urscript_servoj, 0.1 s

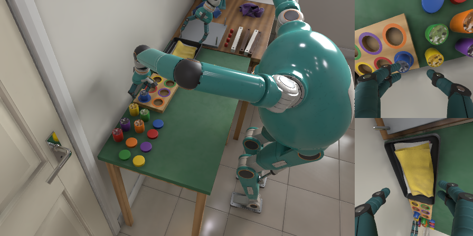R joints 110 98 -85 118 97 -49 -131, 533 -271 137, 40 32 -86, -92 14 -38, 100, tips 0 -59 146, 12 58 147, -12 57 147. L joints 133 57 -117 81 -66 56 111, 637 178 94, 18 -8 -98, 37 93 0, 53, tips 0 35 146, 12 -35 146, -12 -34 147. Torso joints 388. Base. Camera 181 1010 1009, 21 -62 -76, -94 -33 1
servoj([1.9118, 1.7124, -1.4783, 2.0557, 1.6994, -0.8543, -2.2900]) # right
rq_move(54) # right
set_thumb([0.000, -0.059, 0.146]) # right
set_index([0.012, 0.058, 0.147]) # right
set_middle([-0.012, 0.057, 0.147]) # right
servoj([2.3180, 0.9867, -2.0341, 1.4127, -1.1480, 0.9850, 1.9344]) # left
rq_move(148) # left
set_thumb([0.000, 0.035, 0.146]) # left
set_index([0.012, -0.035, 0.146]) # left
set_middle([-0.012, -0.034, 0.147]) # left
set_torso([0.388])
set_base([0.000, 0.000, 0.0000])

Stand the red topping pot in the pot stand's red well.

servoj([1.9130, 1.7126, -1.4776, 2.0559, 1.6996, -0.8558, -2.2896]) # right
rq_move(53) # right
set_middle([-0.012, 0.058, 0.147]) # right
servoj([2.3350, 1.0442, -2.0821, 1.4144, -1.1297, 0.9772, 1.9321]) # left
rq_move(146) # left
set_thumb([0.000, 0.036, 0.146]) # left
set_index([0.012, -0.035, 0.147]) # left
set_middle([-0.012, -0.036, 0.147]) # left
set_base([0.000, 0.000, 0.0002])
